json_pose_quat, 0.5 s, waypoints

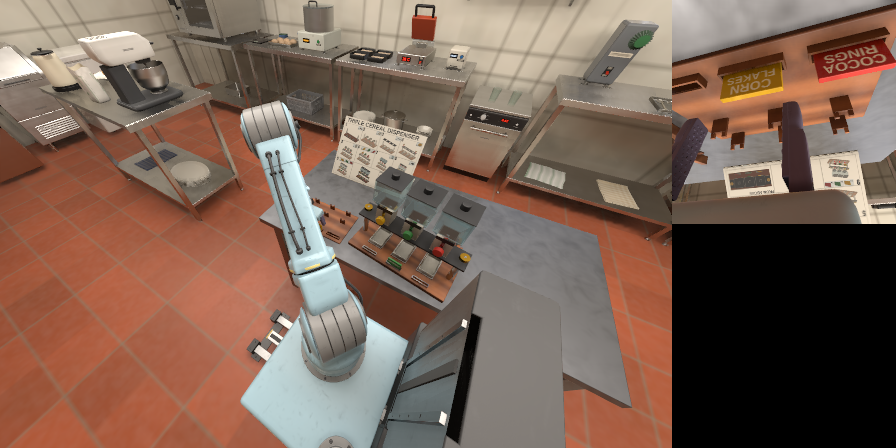R 410 -372 77, 0 -30 -96, 100 -2 0, 66. Base. Camera -20 119 778, 34 -55 -76, -85 -52 0
{"arm": {"position": [0.410, -0.372, 0.077], "rotation": [0.106, 0.705, 0.694, -0.106], "gripper": 0.066}, "base": [0.000, 0.000, 0.000]}

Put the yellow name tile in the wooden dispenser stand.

{"arm": {"position": [0.410, -0.373, 0.042], "rotation": [0.108, 0.696, 0.703, -0.104]}}
